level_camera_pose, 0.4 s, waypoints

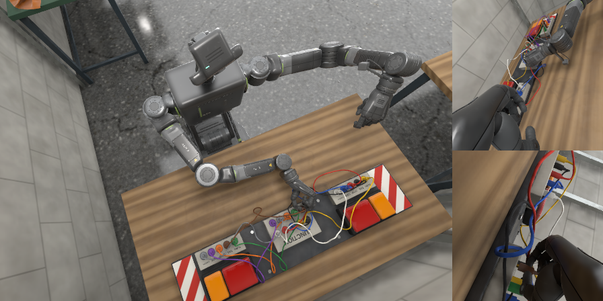R 284 889 23, -8 31 -95, 99 -7 -11, 0, tips 16 36 106, 18 57 108, 7 45 63, -10 44 55, -22 42 50. L 478 740 363, 0 100 0, 37 0 93, 15, tips 17 -25 106, 17 -68 108, 6 -43 75, -10 -40 66, -21 -39 60. Base. Camera 1781, -3 95 31, 100 4 0
R571722256492531405599493489000t500500500i500500500m500500500r500500500l500500500 L620685341500600500537500593015t500500500i500500500m500500500r500500500l500500500 B500500500

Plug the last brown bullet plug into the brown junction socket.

R571726256495532405598483489000t506528479i507473477r500501499l501500500 L620685341500600500537500593016t500499500l500501500
